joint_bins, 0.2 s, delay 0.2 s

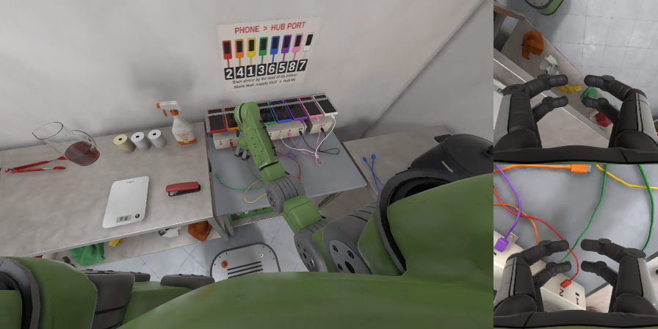R joints -10 7 51 51 127 138 3, 560 -110 75, 1 0 -100, -70 71 0, 15, tips 18 -16 130, 18 15 130, -18 15 129, -18 -15 129. L joints 75 -32 89 54 124 143 4, 176 555 103, 0 0 -100, -71 71 0, 21, tips 18 18 131, 18 -18 130, -18 -19 130, -18 19 131. Torso joints 702. Base. Camera 100 -13 734, 52 -11 -85, -20 -98 0

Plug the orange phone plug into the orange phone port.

138 110 154 121 127 129 52 39 128 128 128 128 128 128 128 128 128 128 128 128 128 128 128 128 128 128 128 41 128 128 128 128 128 128 128 128 128 128 128 128 128 128 128 128
